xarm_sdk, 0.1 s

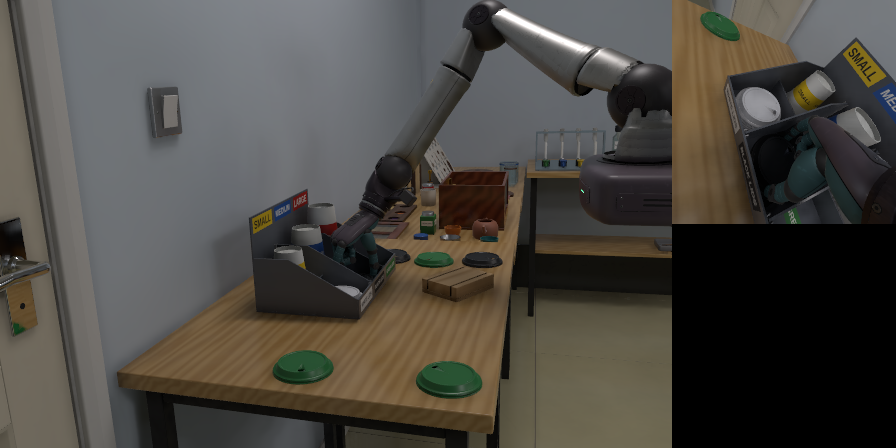R 591 5 32, -1 0 -100, 72 69 -1, 51, tips 14 2 125, 15 91 125, 6 45 67, -10 42 59, -22 40 53. Base. Camera 229 1168 427, 31 -92 -22, -95 -31 -5
arm.set_servo_cartesian([590.7, 5.4, 31.7, -179.5, -0.3, 133.5])
arm.set_gripper_position(453)
arm.move_thumb(14.5, 1.7, 124.5)
arm.move_index(15.2, 91.2, 125.1)
arm.move_middle(6.2, 44.6, 66.5)
arm.move_ring(-9.7, 41.5, 59.0)
arm.move_little(-21.7, 40.4, 53.2)
base.move(0.0, 0.0, 0.0)

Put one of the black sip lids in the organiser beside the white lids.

arm.set_servo_cartesian([590.7, 4.9, 25.9, -179.5, -0.2, 133.5])
arm.set_gripper_position(322)
arm.move_thumb(14.8, 8.5, 125.5)
arm.move_index(14.9, 85.0, 125.4)
arm.move_middle(6.2, 44.6, 66.4)
arm.move_ring(-9.8, 40.9, 59.7)
arm.move_little(-21.4, 40.5, 53.1)
base.move(-0.1, 0.0, 0.0)
